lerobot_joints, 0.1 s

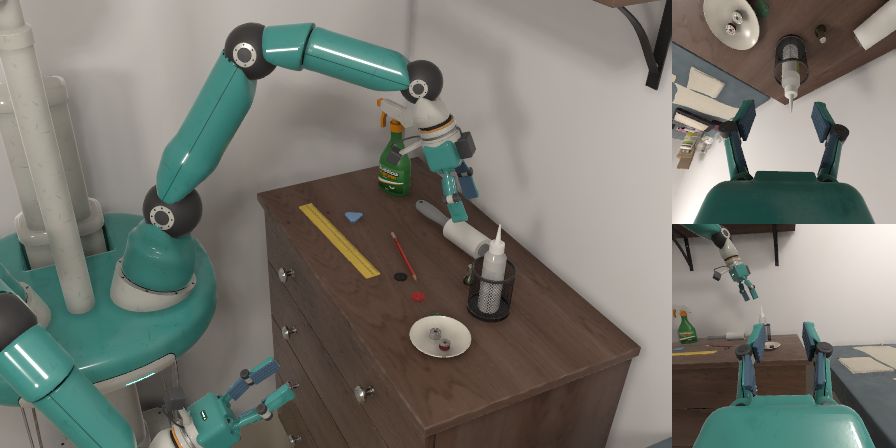R joints -19 78 82 110 88 19, 501 234 125, 0 91 42, 100 0 -1, 48. L joints 53 5 82 -8 53 -10, 341 653 230, 30 28 -91, -69 73 0, 72. Torso joints 512. Camera 1227 1 899, -76 35 -55, 42 91 0
{"right_j1.pos": -19.3, "right_j2.pos": 77.8, "right_j3.pos": 82.3, "right_j4.pos": 110.1, "right_j5.pos": 88.1, "right_j6.pos": 19.1, "right_grip.pos": 50, "left_j1.pos": 52.7, "left_j2.pos": 5.2, "left_j3.pos": 81.9, "left_j4.pos": -8.0, "left_j5.pos": 53.2, "left_j6.pos": -10.0, "left_grip.pos": 75, "t1.pos": 512.2}

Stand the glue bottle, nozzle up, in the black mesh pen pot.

{"done": true}
